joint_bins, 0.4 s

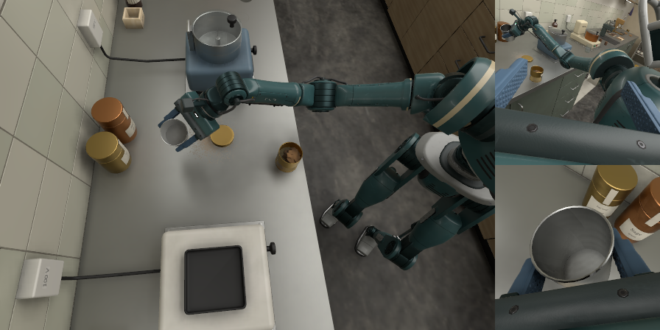R joints 34 56 13 67 -142 65 -30, 537 -715 145, 69 -40 -61, -16 -90 40, 66. L joints 60 35 -7 114 -47 78 -12, 317 116 427, -22 -97 -7, -97 22 8, 110. Torso joints 401. Camera 697 -363 771, -33 -22 -92, -64 77 5

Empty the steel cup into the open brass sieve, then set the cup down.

153 119 108 88 113 95 180 130 128 128 128 128 128 128 128 255 128
